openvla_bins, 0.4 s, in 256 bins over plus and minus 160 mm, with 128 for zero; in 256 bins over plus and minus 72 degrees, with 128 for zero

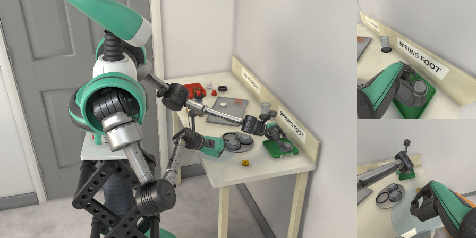R 157 113 1608, 19 27 94, 97 9 -22, 8, tips 16 30 124, 15 63 125, 7 45 63, -10 43 56, -22 42 51. L 461 98 1718, 70 69 18, -27 49 -83, 41, tips 15 -8 124, 15 -85 126, 6 -44 74, -10 -40 66, -22 -39 59. Base. Camera 1020, -3 -86 -51

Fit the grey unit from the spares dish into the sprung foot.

128 128 128 128 128 128 0 128 128 128 128 128 128 128 128 128 128 128 128 128 128 128 131 137 133 128 129 129 106 128 127 128 128 129 128 128 128 129 128 128 129 128 128 128 128 128 128
